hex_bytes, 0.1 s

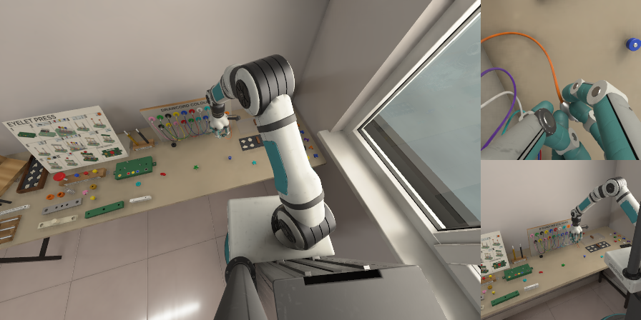R -111 726 573, -2 100 0, -78 -2 -63, 25, tips 0 28 100, 16 -5 147, 11 13 146, -10 13 147, -16 -5 147. Base. Camera 837, 0 88 48, 100 0 0

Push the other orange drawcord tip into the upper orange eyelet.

81881371D7F77F4954F0C800800800800800800800800800800800800800800800800800800
